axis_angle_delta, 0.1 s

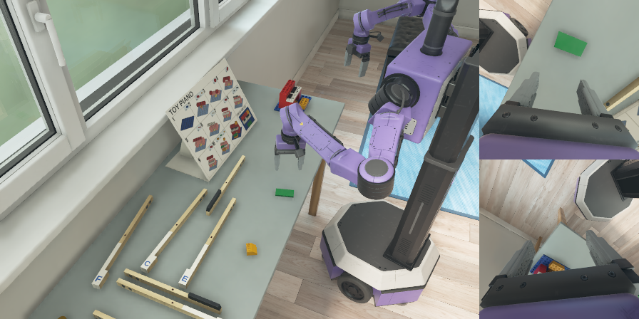R 366 -196 901, 0 0 -100, -88 48 0, 94. L 304 415 810, 1 -1 -100, 78 63 0, 70. Base. Camera -211 1339 1763, 47 -59 -66, -79 -61 -1

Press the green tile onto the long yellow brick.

right position: 0.0 0.0 0.0; rotation: -0.94 -0.33 0.11 0.1
left position: -2.4 4.9 -1.7; rotation: 0.08 0.06 -1.00 7.5
base: 0.0 0.0 0.0
